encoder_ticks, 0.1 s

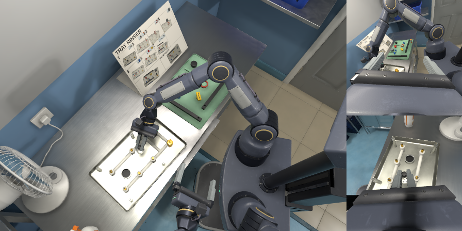R joints 4 46 11 84 30 44 81, 576 -23 126, 13 74 -66, 98 -18 0, 12. L joints -16 -4 -18 112 48 85 52, 321 99 376, -9 -94 -34, -92 21 -34, 110. Torso joints 580. Camera 390 261 1217, 6 -39 -92, -98 -20 2
2096,2568,2170,3008,2384,2553,2970,12,1867,1999,1838,3317,2596,3018,2641,110,580

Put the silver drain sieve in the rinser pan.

2032,2649,2160,2887,2355,2611,3004,0,1866,1999,1838,3317,2596,3019,2641,110,580
